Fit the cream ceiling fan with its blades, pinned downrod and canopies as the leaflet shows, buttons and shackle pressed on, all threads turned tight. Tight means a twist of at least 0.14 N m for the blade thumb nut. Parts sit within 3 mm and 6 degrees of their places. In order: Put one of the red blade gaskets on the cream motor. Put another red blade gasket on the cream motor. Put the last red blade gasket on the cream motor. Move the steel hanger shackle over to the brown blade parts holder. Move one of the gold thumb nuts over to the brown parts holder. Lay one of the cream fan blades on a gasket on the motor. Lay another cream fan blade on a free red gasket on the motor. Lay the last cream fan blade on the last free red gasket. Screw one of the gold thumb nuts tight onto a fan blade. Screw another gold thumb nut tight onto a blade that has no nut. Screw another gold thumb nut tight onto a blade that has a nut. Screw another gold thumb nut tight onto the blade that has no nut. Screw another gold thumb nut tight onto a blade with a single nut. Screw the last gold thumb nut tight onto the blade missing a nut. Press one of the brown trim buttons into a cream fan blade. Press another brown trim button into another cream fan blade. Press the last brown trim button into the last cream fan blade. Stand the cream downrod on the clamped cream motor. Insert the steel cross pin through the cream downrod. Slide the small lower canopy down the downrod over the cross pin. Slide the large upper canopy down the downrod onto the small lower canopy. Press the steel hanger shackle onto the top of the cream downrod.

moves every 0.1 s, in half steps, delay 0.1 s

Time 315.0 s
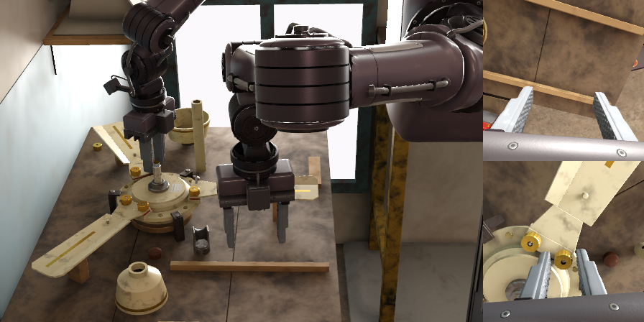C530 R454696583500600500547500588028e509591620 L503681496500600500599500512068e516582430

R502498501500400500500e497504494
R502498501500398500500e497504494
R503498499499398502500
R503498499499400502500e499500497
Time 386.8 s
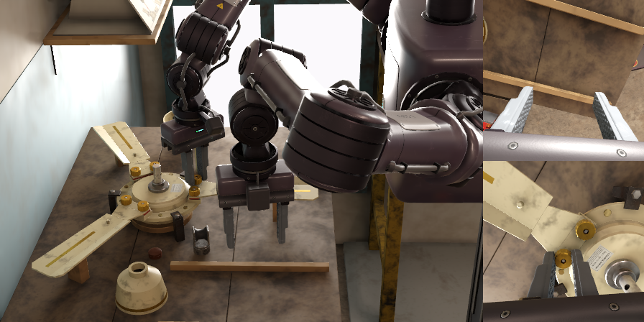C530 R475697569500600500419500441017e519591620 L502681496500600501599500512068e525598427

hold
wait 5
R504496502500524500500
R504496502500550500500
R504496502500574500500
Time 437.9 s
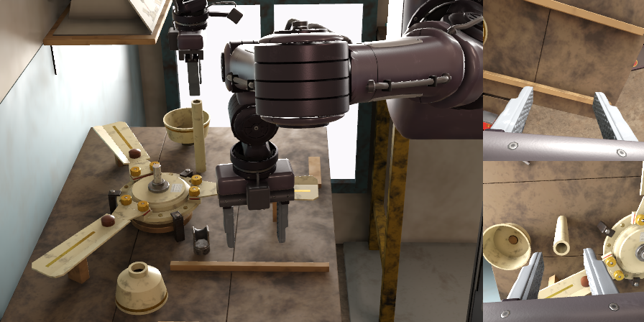C530 R475666607500600500497500400044e533577647 L502681497500600500599500512068e516582430

R502506501500502500500
hold
hold
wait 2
R502498496
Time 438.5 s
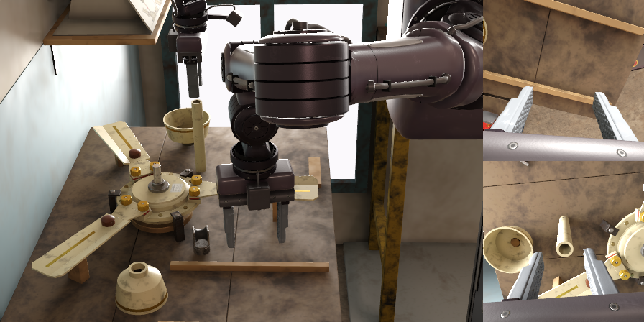C530 R475667607500600500494500400044e533578648 L502681497500600500599500512068e516582430

R501500494
R502500496
hold
hold
R503512499
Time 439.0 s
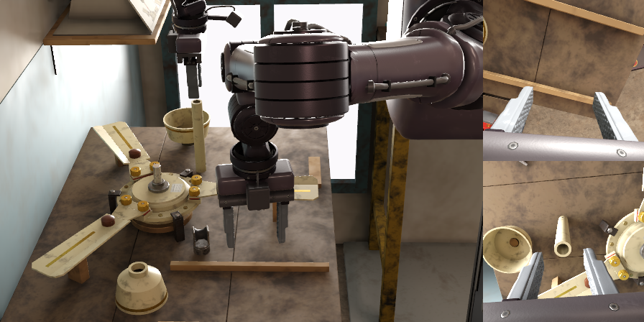C530 R474668606500600500494500400044e533578648 L502681496500600500599500512068e516582430

R503528499
R502536501
R502536501
R503534499
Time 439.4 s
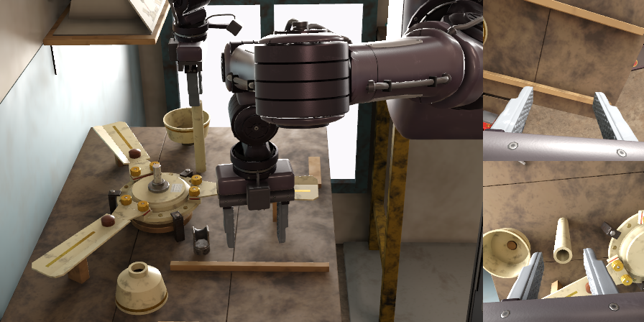C530 R474673607500600500494500400044e532581647 L502681496500600500599500512068e516582430

R504532500
R503530499
R503530499e489508492
R503530499
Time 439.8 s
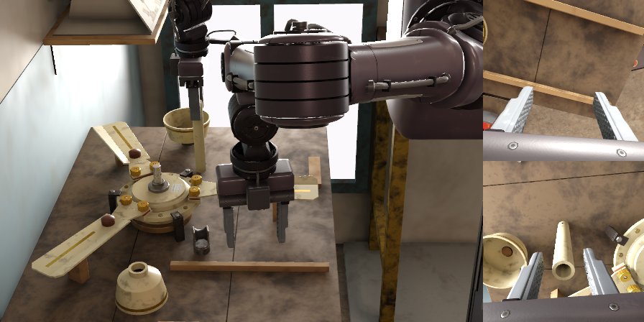C530 R475681607500600500494500400044e530584647 L502681497500600500599500512068e516582430

R503526499
R503514499
hold
hold
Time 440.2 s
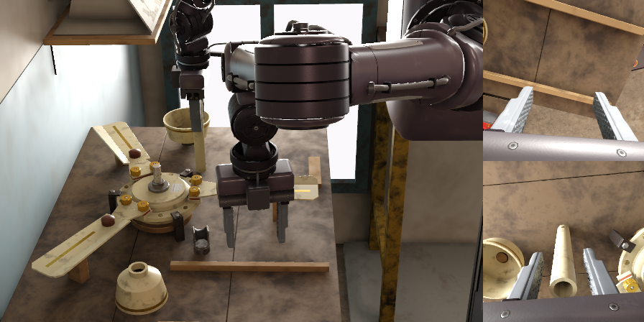C530 R475686607500600500495500400044e529586647 L502681497500600500599500512068e516582430

R501498498500500500466
hold
R502498501
hold
hold
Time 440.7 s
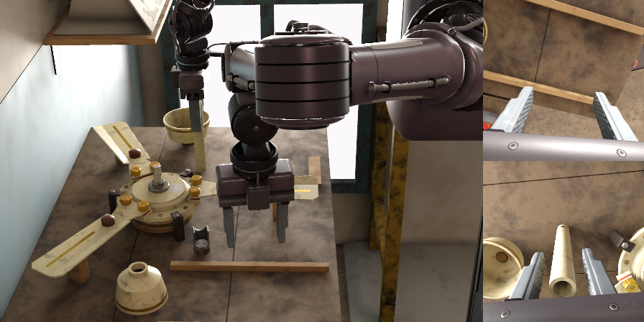C530 R474686607500600500495500400034e529586647 L502681496500600500599500512068e516582430

R503498499
hold
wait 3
R503484499
R503468499
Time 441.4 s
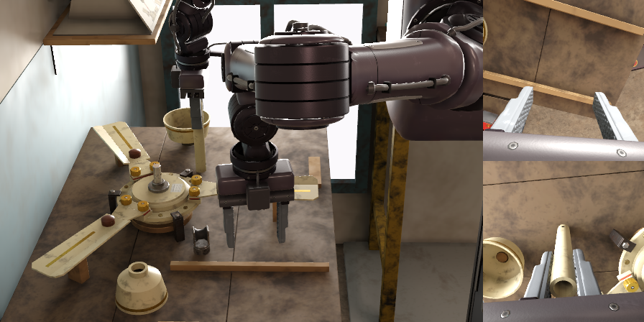C530 R474686607500600500495500400021e529586647 L502681497500600500599500512068e516582430

R502442496
R502418492e510466499
R502404479e504458488
R501406460e495448475
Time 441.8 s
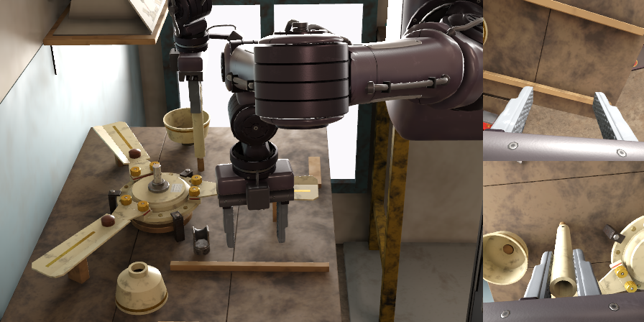C530 R474674606500600500494500400021e532581647 L502681497500600500599500512068e516582430

R497422435e480446457
R489436415e465452442
R475452403e455452423
R464464399e450462412
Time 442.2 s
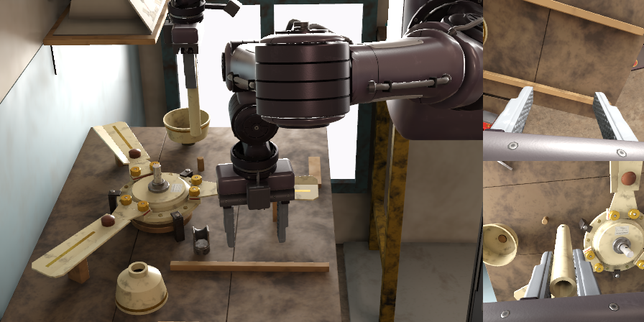C530 R473657593500600500494500400021e528570639 L503681497500600500599500512068e516582430

R451476405e448484411
R446488416e448500411
R451504435e457510424
R466518454e467516443
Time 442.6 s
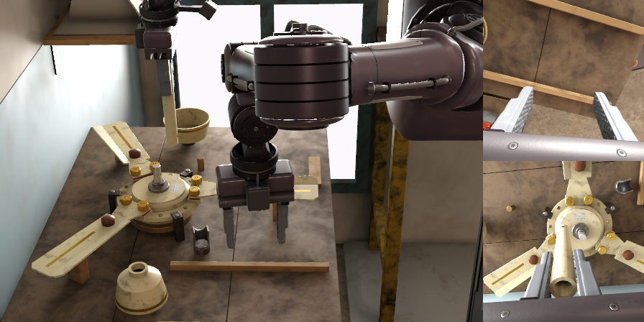C530 R463651572501600500494500400021e518565620 L502681496500600500599500512068e516582430

R481522476
R495518493
R502510501
hold
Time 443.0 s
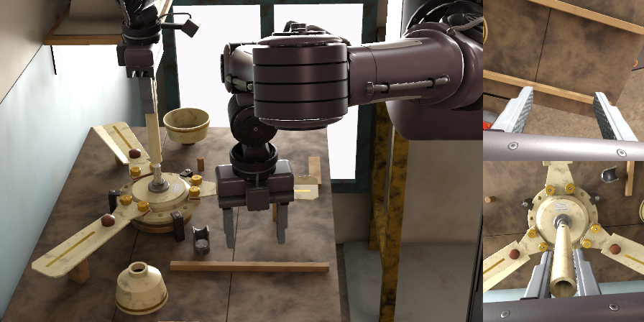C530 R457656565501600500494500400021e513568612 L502681496500600501599500512068e516582430

hold
R502498501
hold
hold
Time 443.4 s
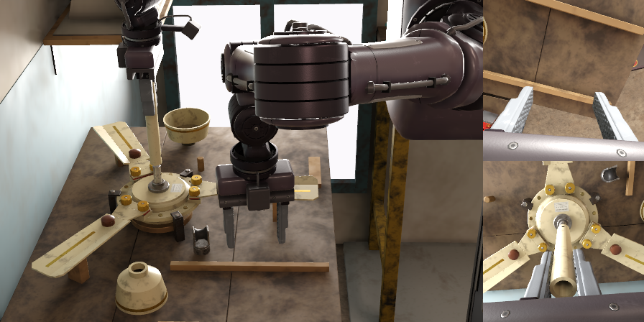C530 R457657565500600500494500400021e513568612 L502681496500600501599500512068e516582430

R504500502
R504502502
R504504502
R502506501
R502508501
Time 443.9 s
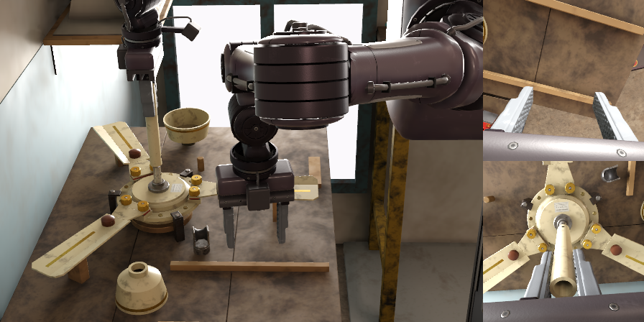C530 R457657565500600500495500400021e512568612 L502681496500600501599500512068e516582430

R504510502
R504512502
R504498502
hold
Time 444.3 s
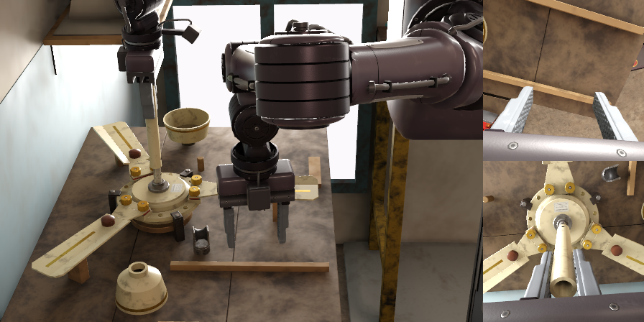C530 R457658565500600500494500400021e512569612 L503681496500600501599500512068e516582430

hold
hold
hold
hold
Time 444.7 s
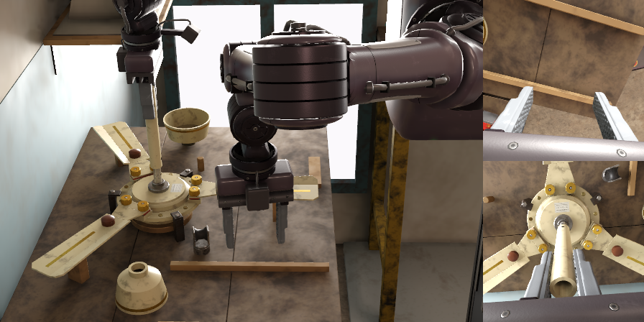C530 R457658565501600500494500400021e512569612 L502681496500600501599500512068e516582430

R502494501
R502492501
R504490502
R504490502
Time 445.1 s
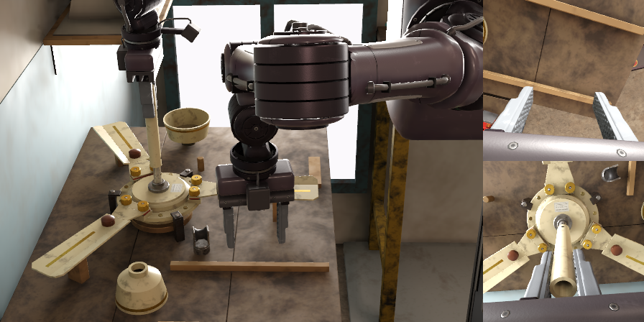C530 R457658565500600500494500400021e512569612 L502681496500600501599500512068e516582430

hold
hold
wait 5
R505498503
hold
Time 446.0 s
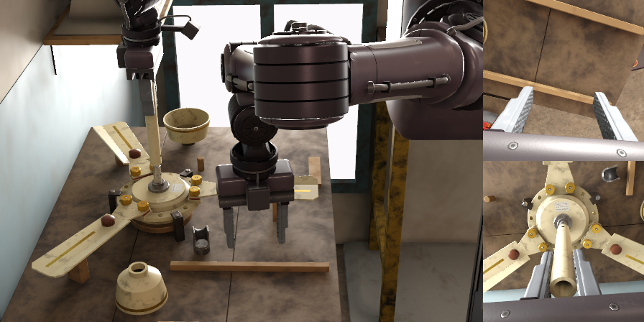C530 R457657565500600500495500400021e512568612 L502681496500600501599500512068e516582430

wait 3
R502498501
R502500501
R502504501
R504506502501502503500
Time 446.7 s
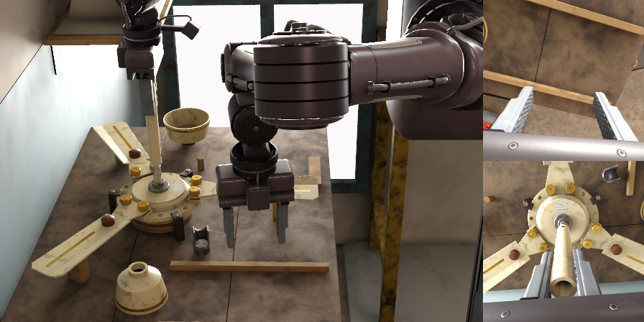C530 R457657565500600500494500400021e512568612 L502681496500600501599500512068e516582430

R504508502
R502508501500500500500
R502508501
R502508501
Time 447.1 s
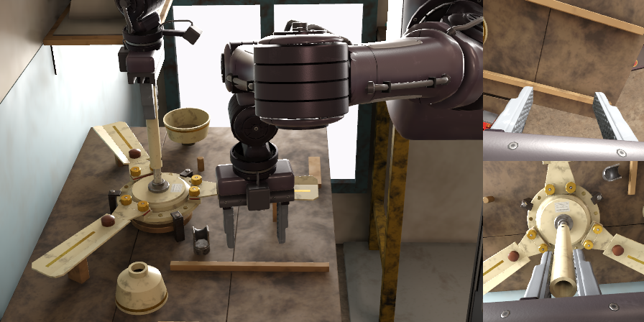C530 R457659565500600500494500400021e512569613 L502681496500600501599500512068e516582430

R504508502
R504508502
R504508502
R504508502
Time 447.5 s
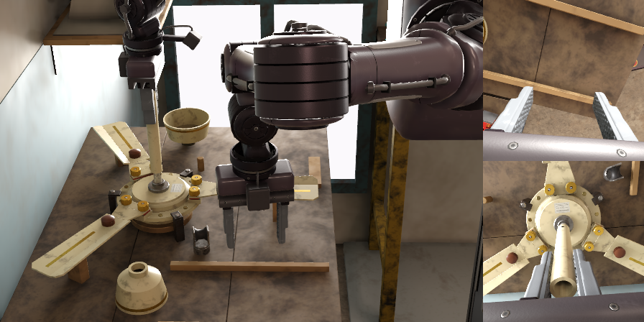C530 R457661565500600500494500400021e512571613 L502681496500600501599500512068e516582430

R502510501
R502510501
R502508501
R502498501
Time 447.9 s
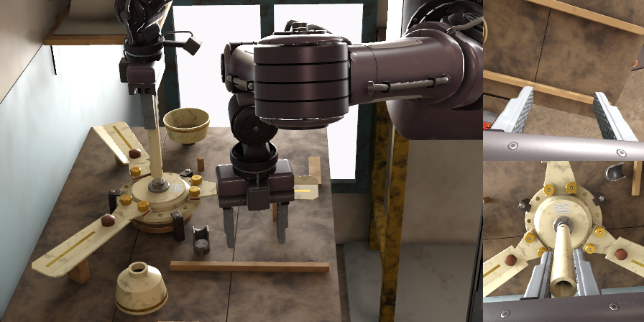C530 R457664565500600500494500400021e511572613 L502681496500600501599500512068e516582430

hold
hold
R504498502
hold
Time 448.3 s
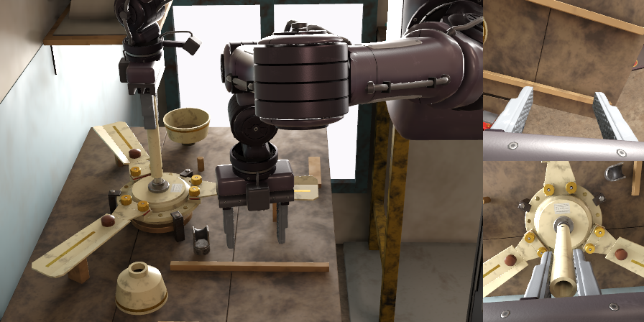C530 R457664565500600500494500400021e511572613 L502681496500600501599500512068e516582430

hold
hold
R502500501
R502504501
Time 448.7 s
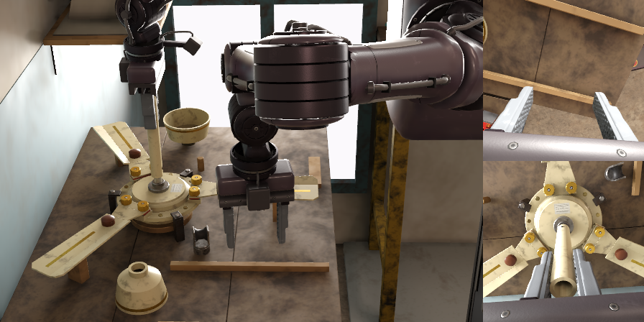C530 R457664565500600500494500400021e511572613 L502681496500600501599500512068e516582430

R504508502
R504512502
R502514501
R501500503
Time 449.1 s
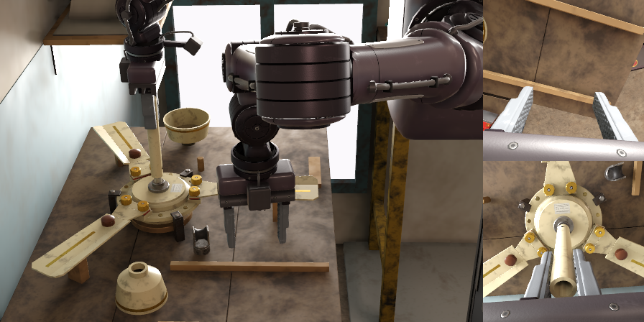C530 R457664565500600500494500400021e511572613 L503681496499600501599500512068e516582430

hold
R502500501
hold
hold
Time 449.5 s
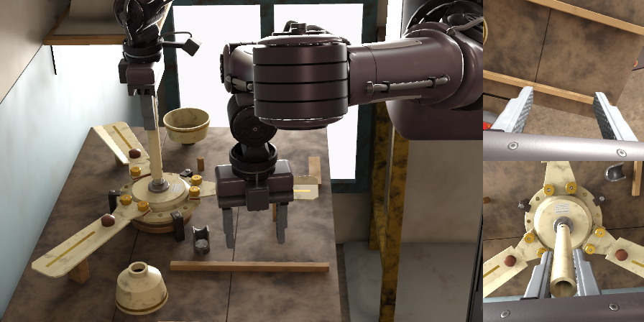C530 R457664565500600500494500400021e511573613 L502681496500600501599500512068e516582430

hold
R504496502
R504496502
R504494500
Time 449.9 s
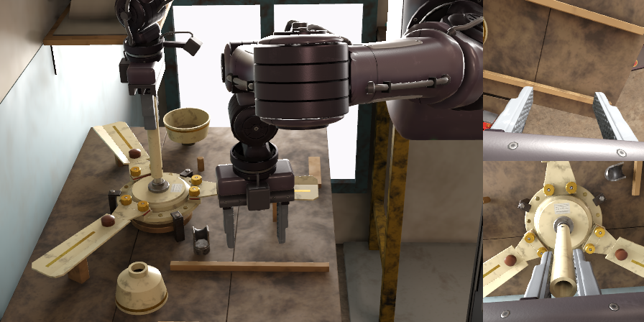C530 R457664565500600500494500400021e511572613 L502681496500600501599500512068e516582430

hold
hold
R504500502
R502504501
R502508501
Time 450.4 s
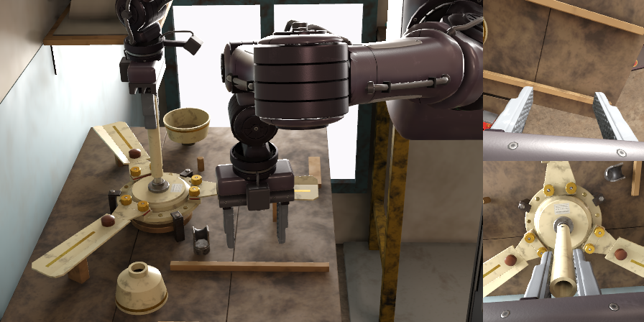C530 R457663565500600500494500400021e511572613 L502681496500600501599500512068e516582430

R504508502
R504508502
R504506502
R502504501
